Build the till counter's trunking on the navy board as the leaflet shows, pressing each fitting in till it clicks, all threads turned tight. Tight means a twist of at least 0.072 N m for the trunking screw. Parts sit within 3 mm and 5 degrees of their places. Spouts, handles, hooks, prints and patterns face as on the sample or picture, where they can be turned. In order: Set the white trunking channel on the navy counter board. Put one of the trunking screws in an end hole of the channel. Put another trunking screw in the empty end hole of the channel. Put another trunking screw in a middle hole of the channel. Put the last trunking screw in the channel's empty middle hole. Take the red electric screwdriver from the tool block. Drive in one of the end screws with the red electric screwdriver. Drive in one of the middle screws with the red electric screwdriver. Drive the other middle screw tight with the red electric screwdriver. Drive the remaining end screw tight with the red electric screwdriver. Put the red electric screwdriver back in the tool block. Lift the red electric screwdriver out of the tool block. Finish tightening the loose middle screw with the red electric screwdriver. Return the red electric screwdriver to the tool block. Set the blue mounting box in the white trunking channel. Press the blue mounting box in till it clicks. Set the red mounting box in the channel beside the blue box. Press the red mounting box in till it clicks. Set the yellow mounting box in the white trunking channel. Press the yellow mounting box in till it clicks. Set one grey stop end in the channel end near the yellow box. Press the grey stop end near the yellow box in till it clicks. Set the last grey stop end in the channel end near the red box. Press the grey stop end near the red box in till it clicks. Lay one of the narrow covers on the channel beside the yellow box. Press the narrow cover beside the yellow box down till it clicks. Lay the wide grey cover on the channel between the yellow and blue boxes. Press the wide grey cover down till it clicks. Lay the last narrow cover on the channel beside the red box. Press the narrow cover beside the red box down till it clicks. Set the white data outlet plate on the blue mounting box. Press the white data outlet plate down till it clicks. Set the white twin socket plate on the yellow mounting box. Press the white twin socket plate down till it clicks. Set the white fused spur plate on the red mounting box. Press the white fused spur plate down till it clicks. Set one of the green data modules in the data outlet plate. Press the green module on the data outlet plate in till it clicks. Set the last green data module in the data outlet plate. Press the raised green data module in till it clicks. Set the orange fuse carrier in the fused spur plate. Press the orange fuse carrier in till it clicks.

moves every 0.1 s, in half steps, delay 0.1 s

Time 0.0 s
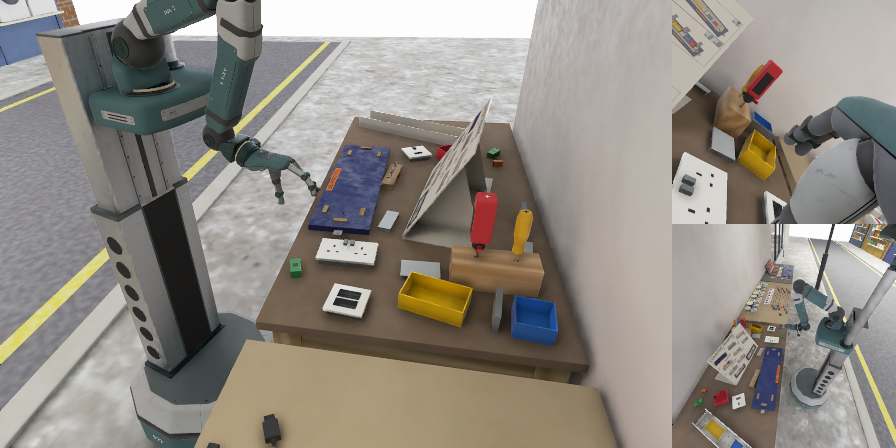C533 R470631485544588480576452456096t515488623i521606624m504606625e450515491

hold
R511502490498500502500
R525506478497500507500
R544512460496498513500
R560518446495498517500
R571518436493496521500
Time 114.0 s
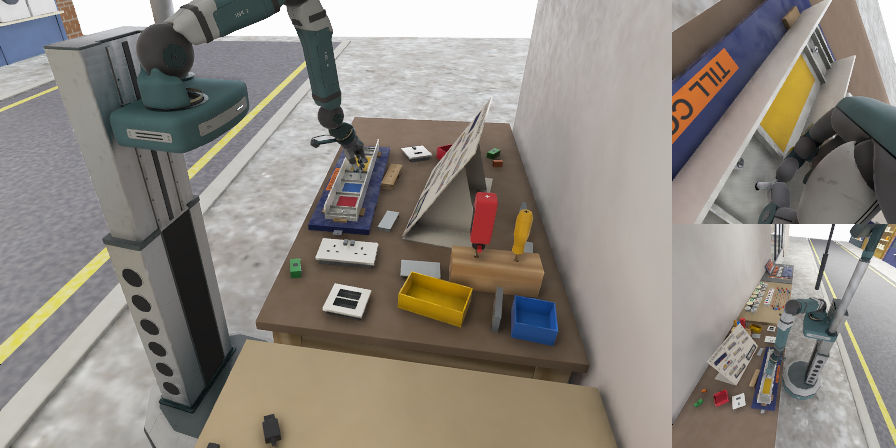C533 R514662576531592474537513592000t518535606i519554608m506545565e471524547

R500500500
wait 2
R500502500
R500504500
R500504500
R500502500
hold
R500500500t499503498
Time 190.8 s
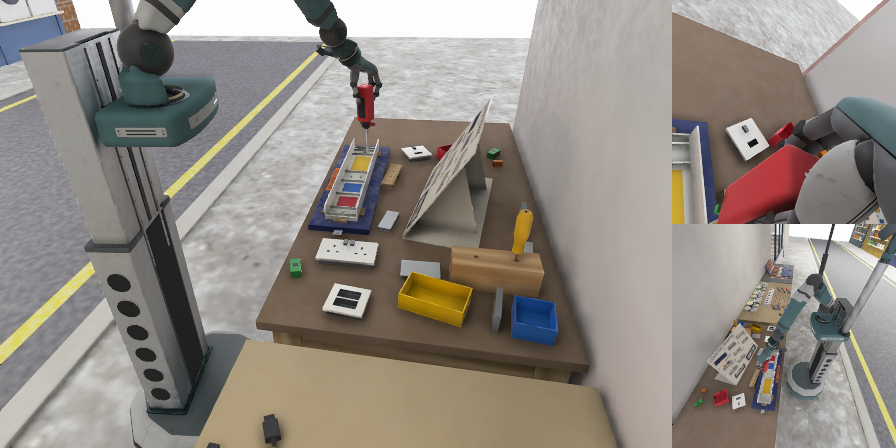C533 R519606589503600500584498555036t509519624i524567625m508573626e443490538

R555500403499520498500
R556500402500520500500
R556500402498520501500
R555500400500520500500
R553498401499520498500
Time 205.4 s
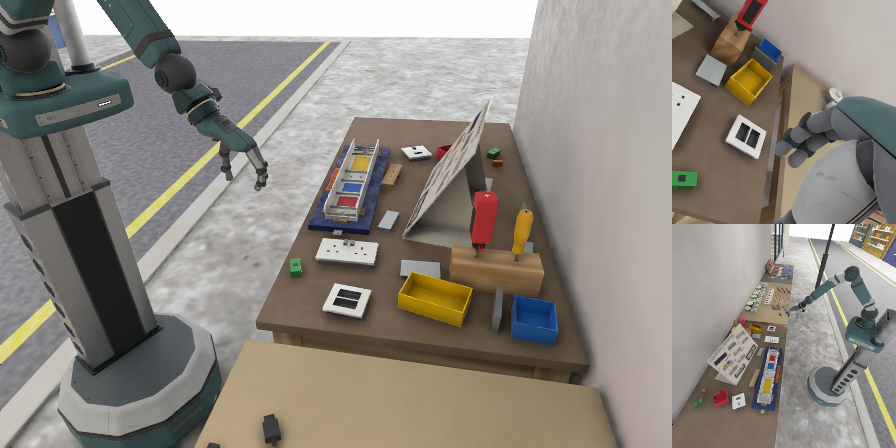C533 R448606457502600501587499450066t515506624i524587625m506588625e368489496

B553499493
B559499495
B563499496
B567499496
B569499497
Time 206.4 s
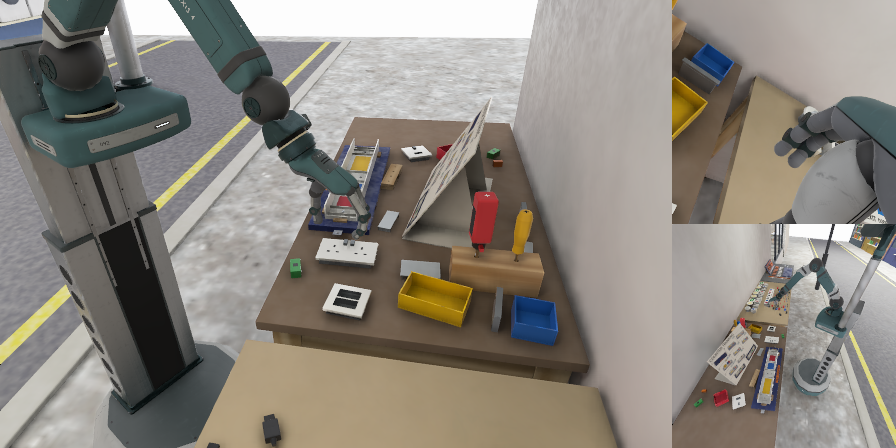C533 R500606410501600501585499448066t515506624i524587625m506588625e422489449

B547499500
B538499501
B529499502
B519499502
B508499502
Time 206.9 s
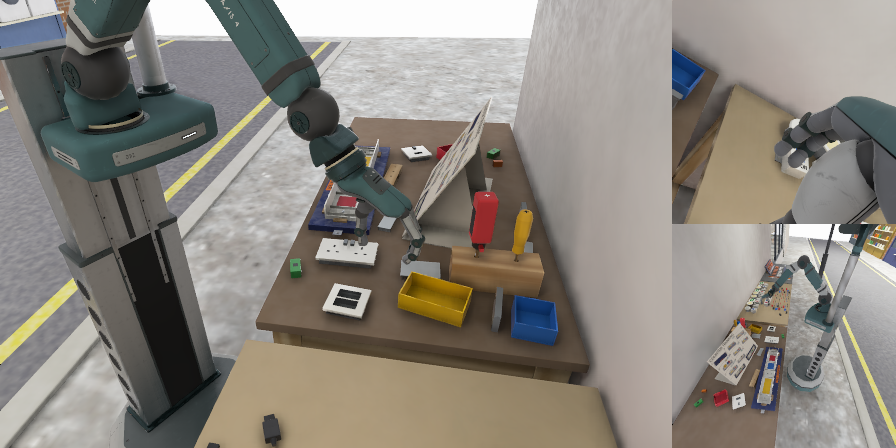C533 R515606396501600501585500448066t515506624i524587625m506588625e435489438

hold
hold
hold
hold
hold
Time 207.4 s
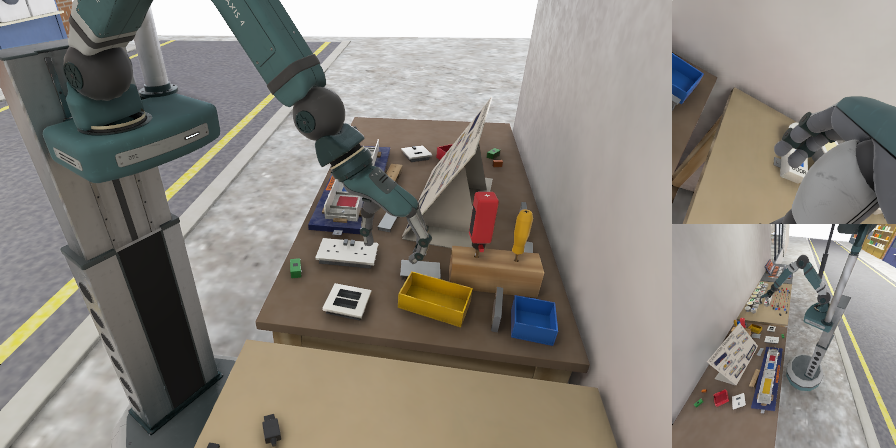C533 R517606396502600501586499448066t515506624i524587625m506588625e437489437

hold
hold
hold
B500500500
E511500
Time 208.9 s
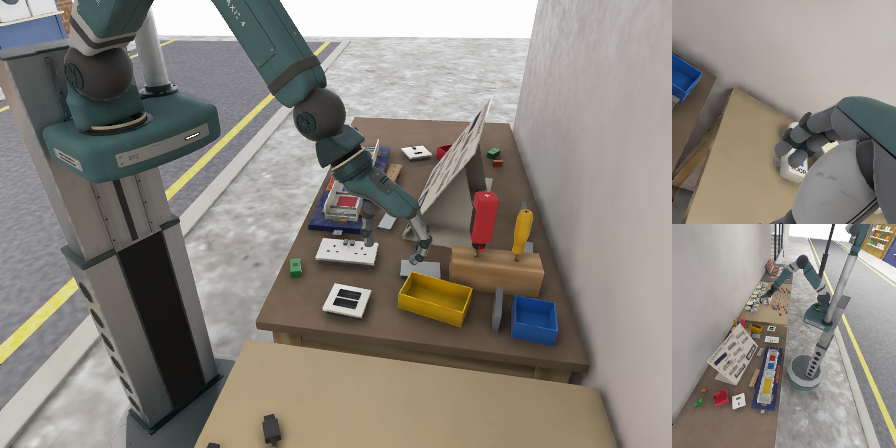C533 R517606395502600501585499448066t515506624i524587625m506588625e437489437

E560502
hold
hold
hold
hold
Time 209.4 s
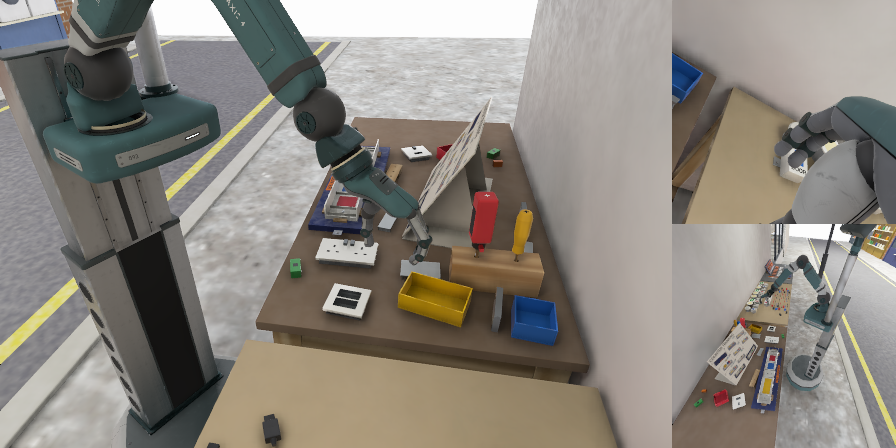C533 R517606395502600501585499448066t515506624i524587625m506588625e437489437

hold
hold
R515500517500496500500
R534500536500490500500
R556502554500486500500
R569502567500482500500
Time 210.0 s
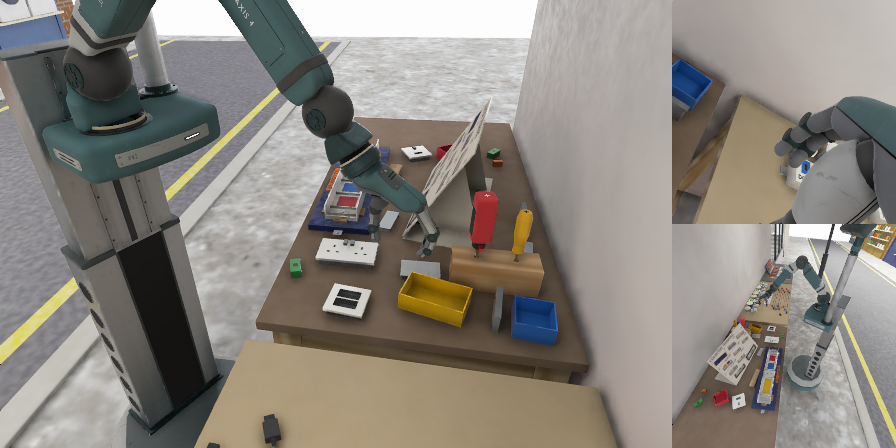C533 R521606400501600501588499452066t515506624i524587625m506588625e438490438

R575500575500480500500
R577500577500480500500
R579500578500482500500
R579502579500482500500
R579502579500482500500
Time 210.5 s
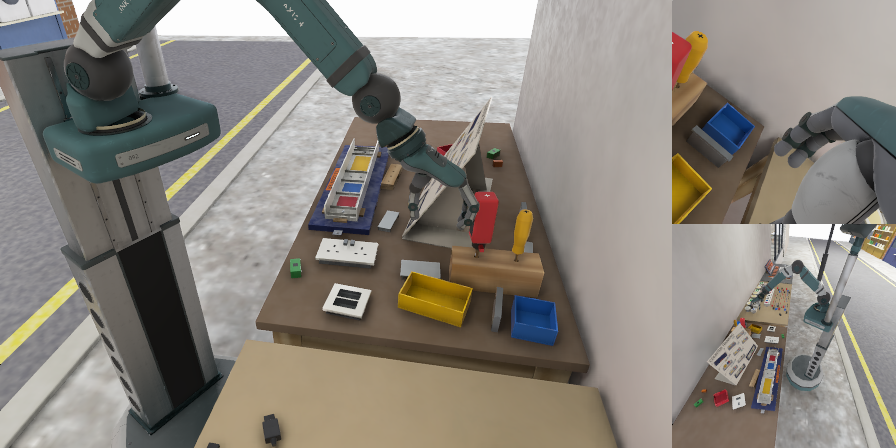C533 R542606420500600501595500468066t515506624i524587625m506588625e448496445

R577502579500484500500
R577502579500484498500
R575502577498484498500
R569500573500486500500
R561500565500488500500
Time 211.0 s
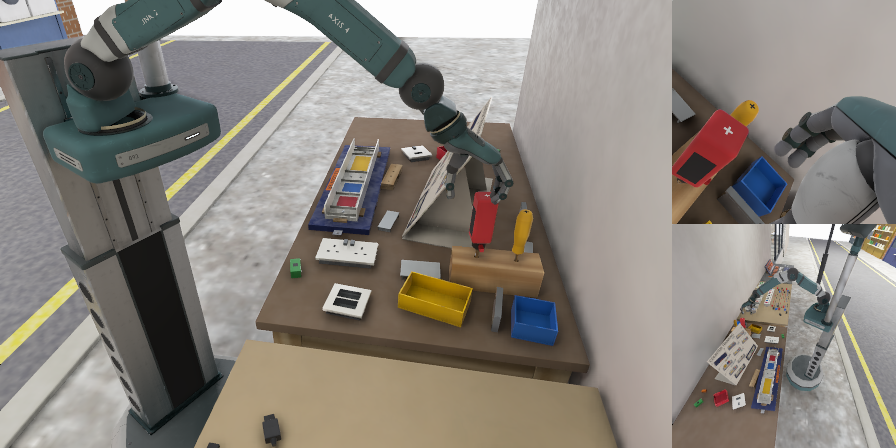C533 R562607440500600500599500483066t515506624i524587625m506588625e458508453

R550500550500490498500
R534502538500494498500
R519500521
hold
hold
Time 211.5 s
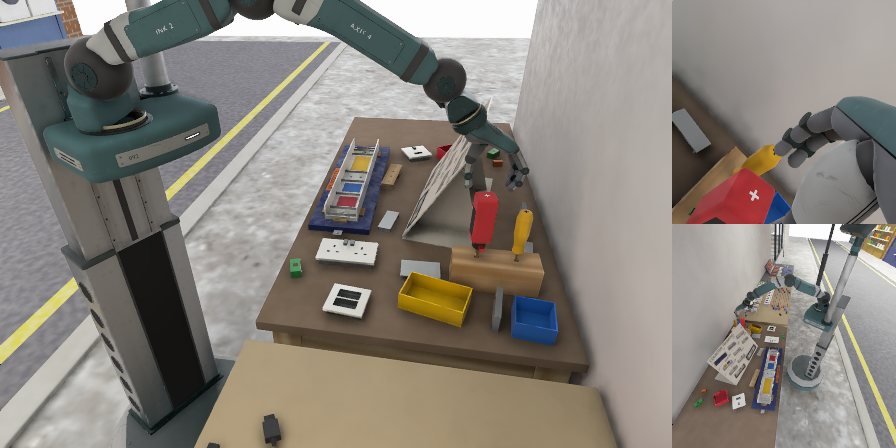C533 R572607450500600500599500489066t515506624i524587625m506588625e463517458

hold
R498516502
R500534504498498500500
R500546502
R500550502
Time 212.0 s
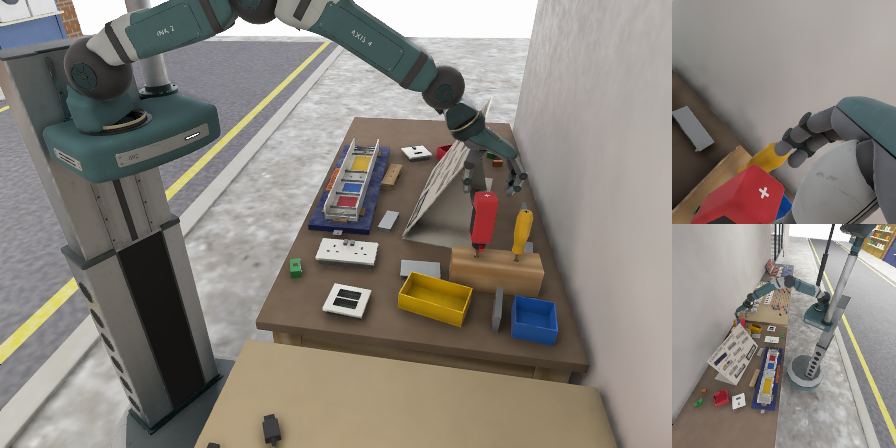C533 R572612451500600500600500490066t515506624i524587625m506588625e464519458

R498552500
R498550500
R500542500
R500530500
R500516500
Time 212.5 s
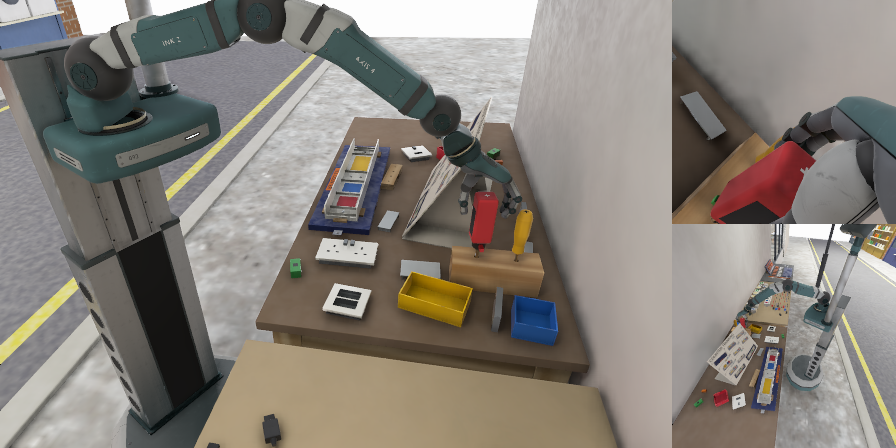C533 R572625451500600500600500490066t515506624i524587625m506588625e467527458

hold
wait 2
Rt500505500i500495500m500495500
hold
Rt500505500i500495500m500495500
Rt500505500i500495500m500495500
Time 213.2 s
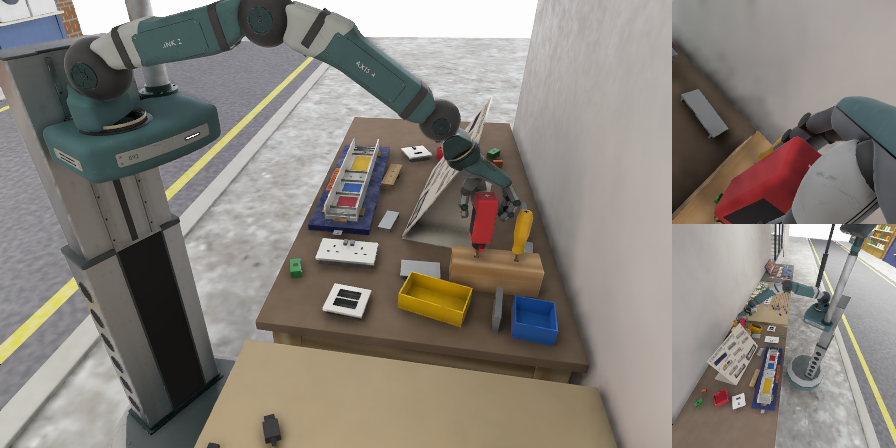C533 R572626451500600500600500490060t515509624i524584625m506584625e467529458

Rt500504500i500495500m500495500
Rt500504500i500495500m500495500
Rt500504500i500495500m500495500
Rt500504500i500495500m500495500
Rt500504500i500495500m500495500
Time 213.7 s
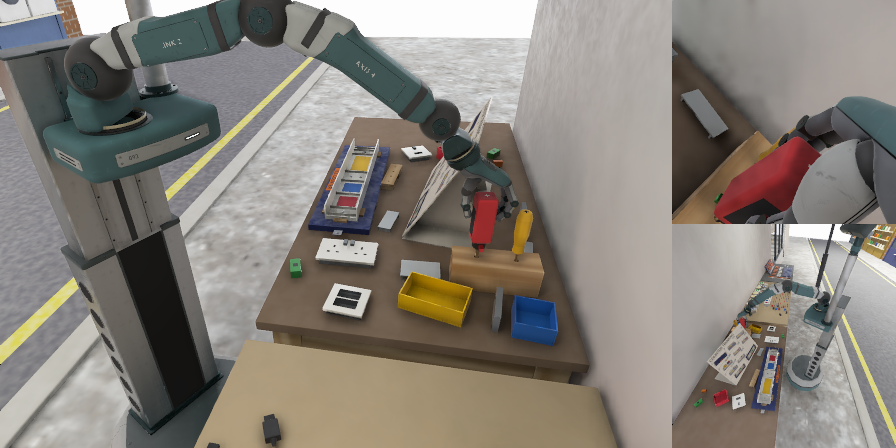C533 R572626451500600500600500490045t515516624i524575625m506576625e467529458

Rt500504500i500495500m500495500
Rt500499500i500495500m500495500
Rt500507499i499497499m500497499
Rt502524495i498491498m500491497
Rt504538488i498484496m500485494
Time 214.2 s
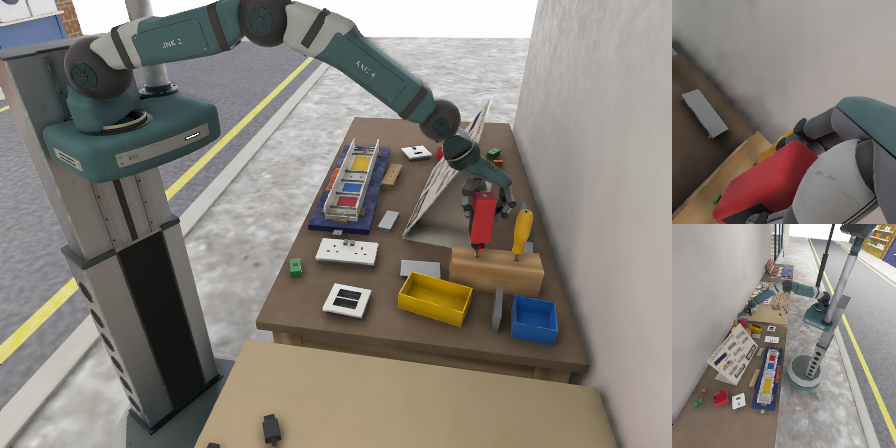C533 R572626451500600500600500490039t515517624i524570625m506571626e467529458

Rt504541485i498481494m499482492
Rt504541485i498478494m499479492
Ri497478493
hold
Rt504541484
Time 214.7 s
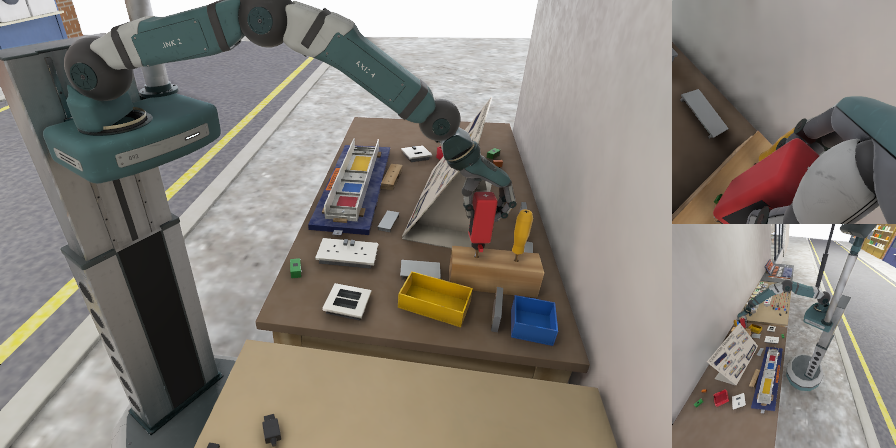C533 R572626451500600500600500490036t515520624i523570625m506571625e467529458

R500490500
R500470500
R500450500
R498438500
R498434500
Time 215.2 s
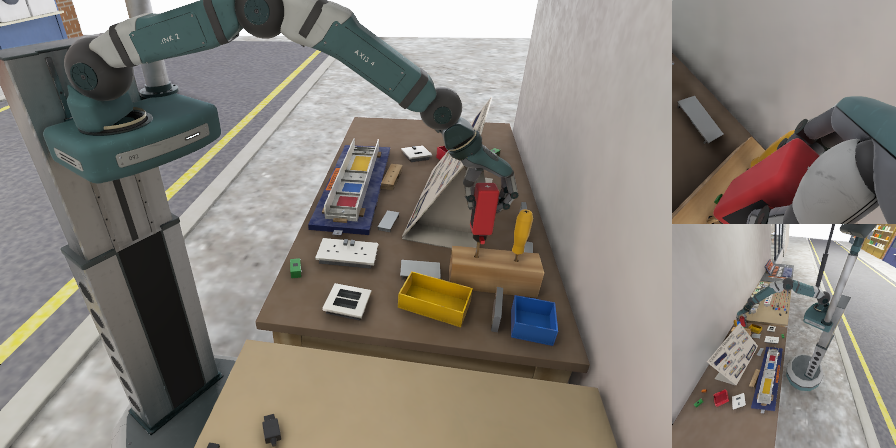C533 R572619451500600500600500490036t515520624i523570625m506571625e466525458

R500436498500500500500
R500442500
R500452500
R500468500
hold
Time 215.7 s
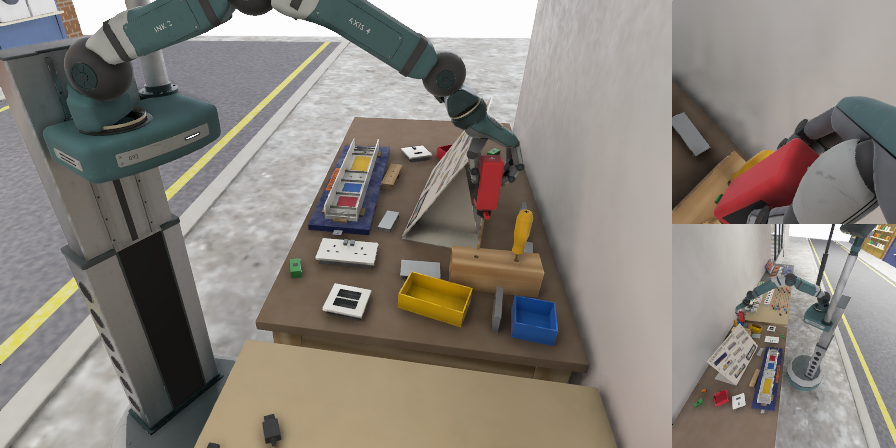C533 R572604451500600500600500490036t515520624i523570625m506571625e463516458

R500496500
hold
Rt503541484
hold
R496498500
R476498501
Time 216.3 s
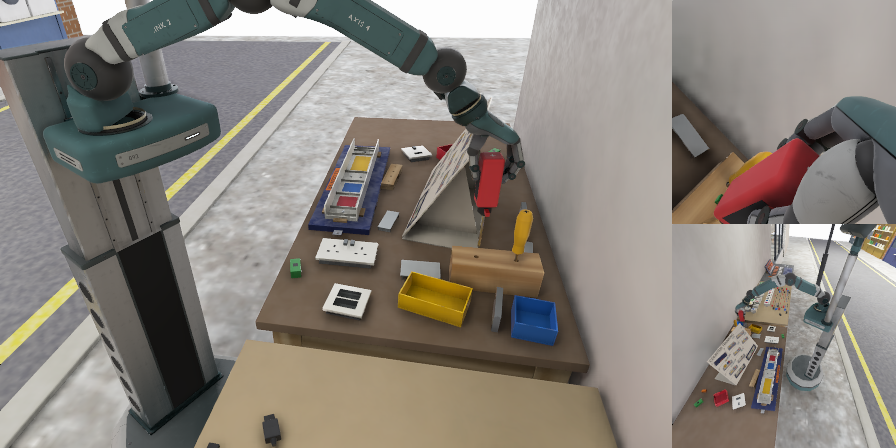C533 R572603451500600500600500490036t515520624i523570625m506571625e462515459

R450498504
R422498505
R404498508
R397498516
R401500528500498500500
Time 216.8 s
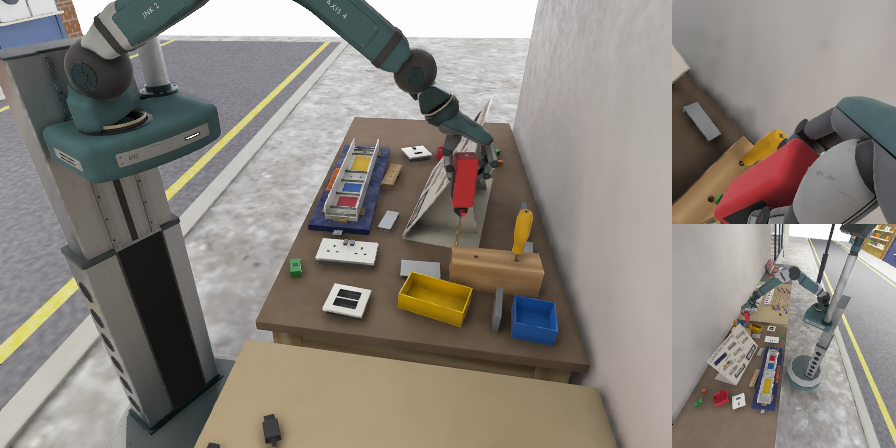C533 R557603452501600500600499490036t515520624i523570625m506571625e455501459

R420500553500492502500
R439500577500486502500
R462500594500484502500
R479500603500482502500
R487500608500480502500
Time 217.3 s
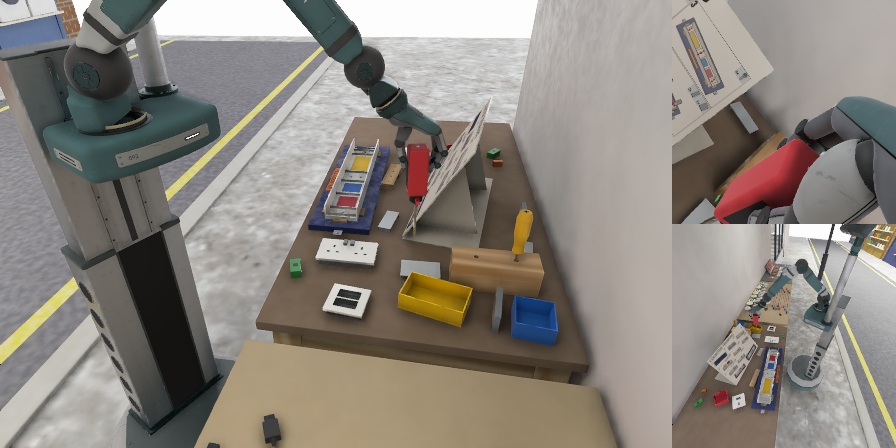C533 R537603468501600500600499499036t515520624i523570625m506571625e445489466

R487498610500480502500
R485498609502480502500
R485498609502480500500
R485500609502480500500
R483498609502480500500
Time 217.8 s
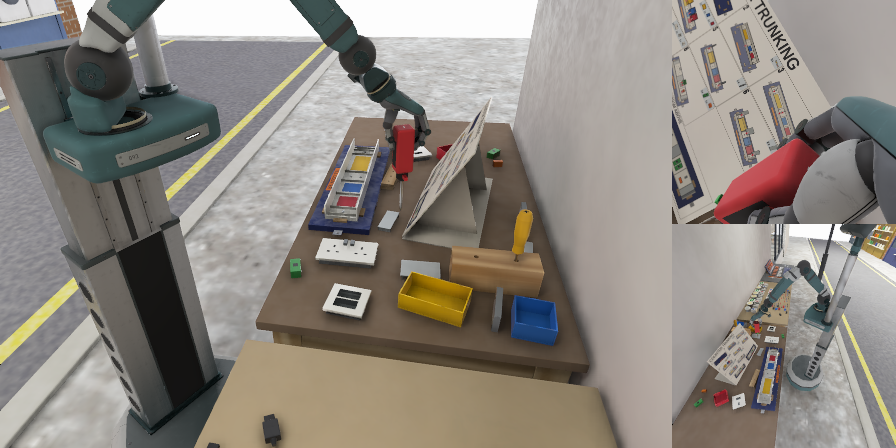C533 R534603496500600500598500517036t515520624i523570625m506571625e444489477

R475498607502480500500
R465500605500480500500
R456500600500480502500t502541484i499479494
R450498598502482502500
R446498596502482500500
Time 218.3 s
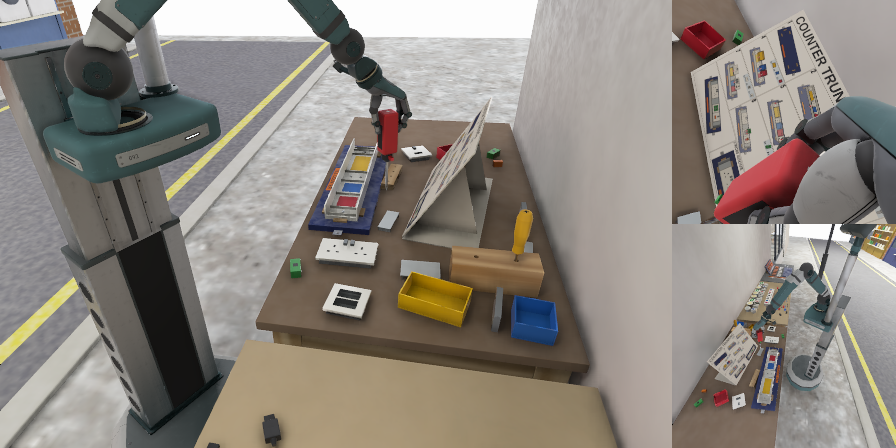C533 R526604524499600499594501535036t514520624i523570625m506571625e441490488

R444498596502480500500
R444498594500480500500
R444498594500480500500t506540485i497480494
R444500594500480500500
R444502596500480502500
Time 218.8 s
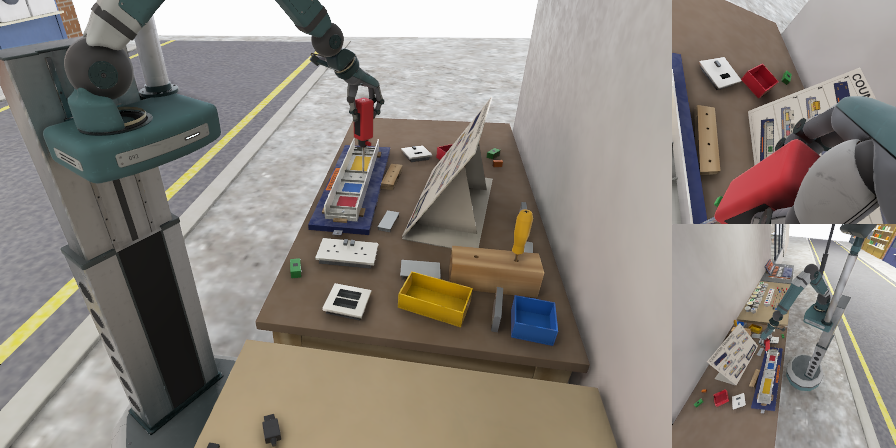C533 R511604551499600500585501553036t513520624i525570625m506572626e435489499

R450508596502482502500
R460520592502484500500
R485538575502488500500
R508552554
R518548535500498500500t506541484
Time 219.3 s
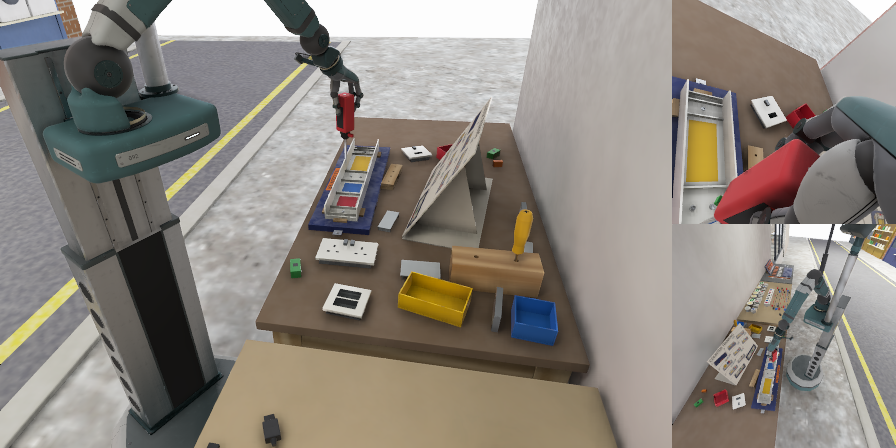C533 R502608572499600500577501564036t513520624i524570626m506571626e434495509

R517536521
R508518510
R502504502
hold
hold
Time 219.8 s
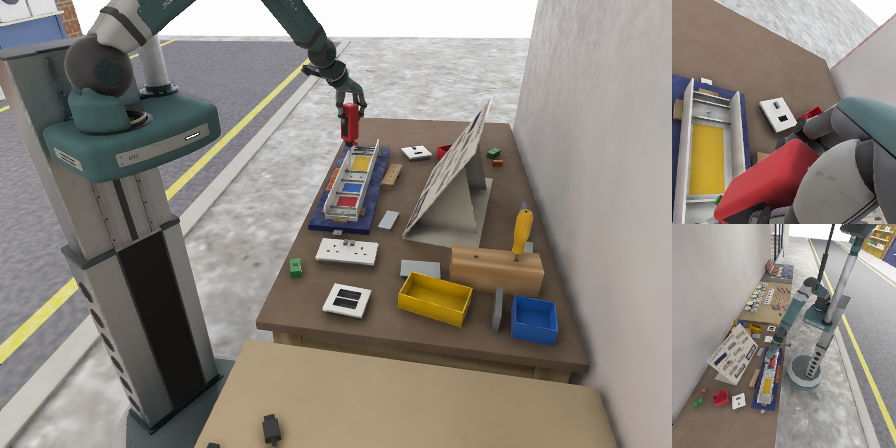C533 R505617577498600500576502565036t514520624i524570626m506571626e438503513

R502502500502502500500
R502506500
R502508500
R502510500
R502510498502500498500t507541484
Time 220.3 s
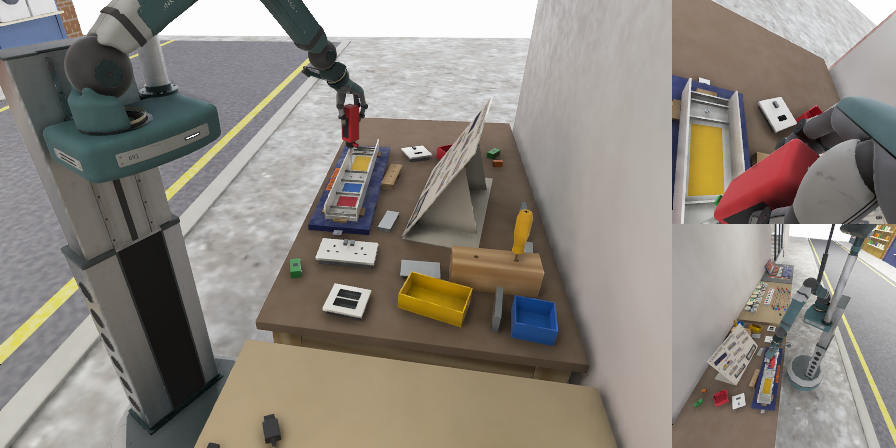C533 R506618577498600500576501564036t514520624i524570626m506571626e439504514

R500510498
R498508500500500500500
R500508500
hold
hold
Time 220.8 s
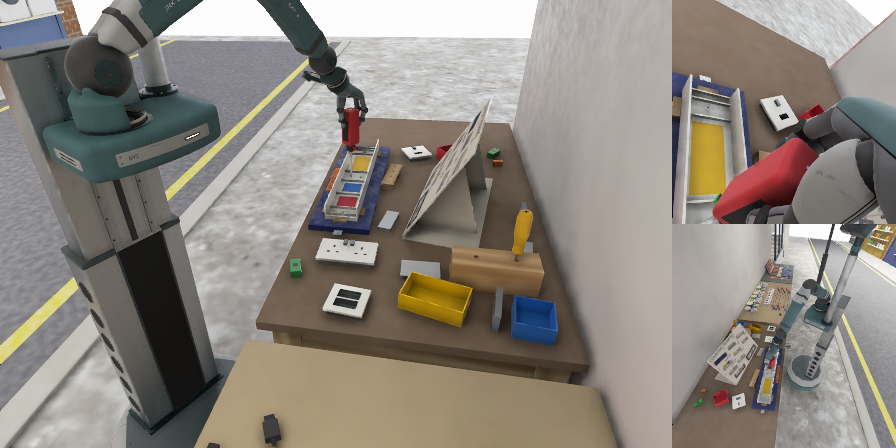C533 R506621577499600501577500564036t516520624i524570626m506571625e440506514

hold
R498500500
R498504500
R500508500
R500510498
R500512498
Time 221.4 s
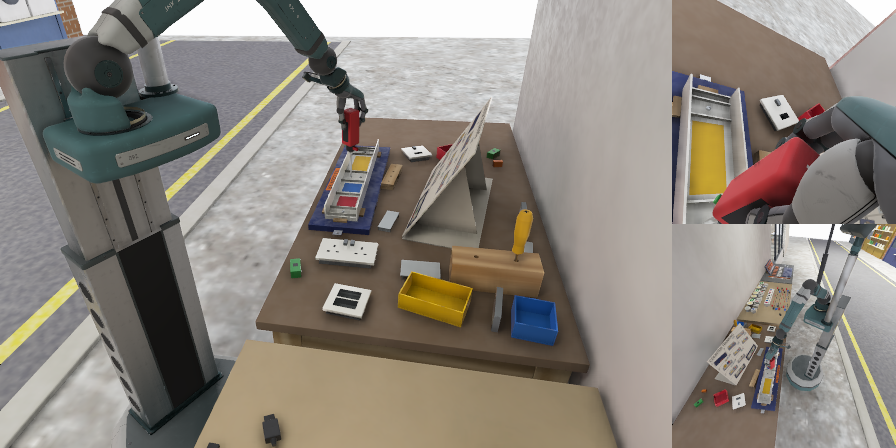C533 R506621577499600501577500564036t517520624i524570626m506571625e440506515

Rt503541484i497479493
R498510498
hold
hold
hold
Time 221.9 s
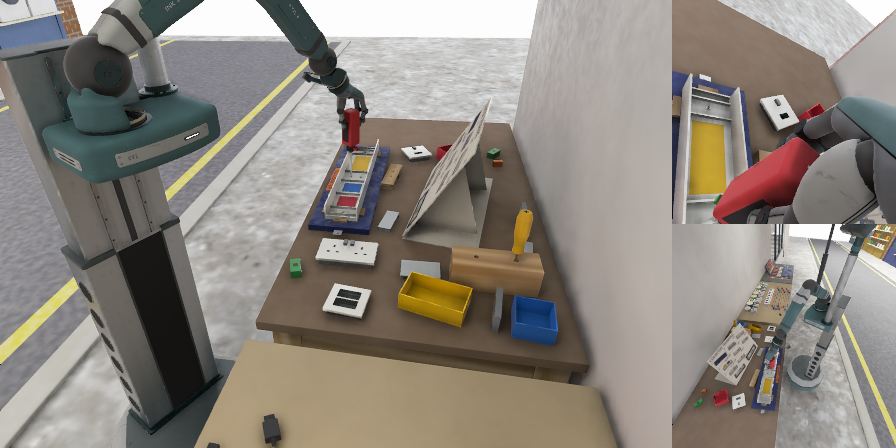C533 R506621577499600501577500564036t516520624i524570626m506571625e440506515

hold
R500510500
hold
hold
R498510498
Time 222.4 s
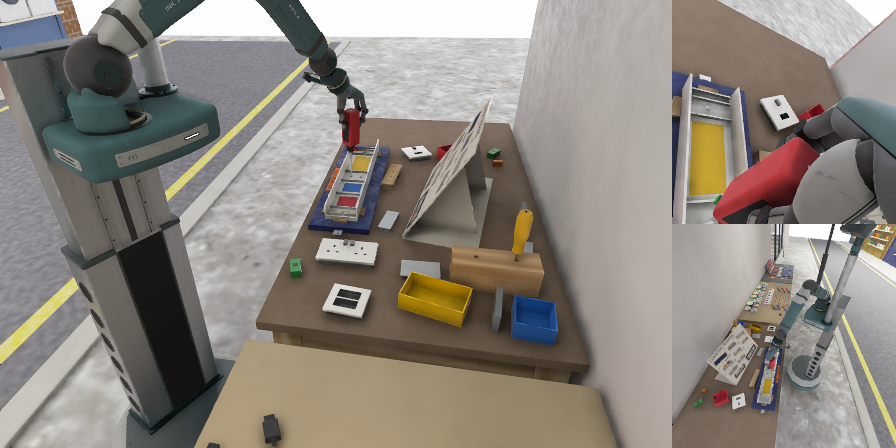C533 R506621577499600501577500564035t516520624i524570626m506571625e440506515

hold
hold
R500510498
hold
R500510498
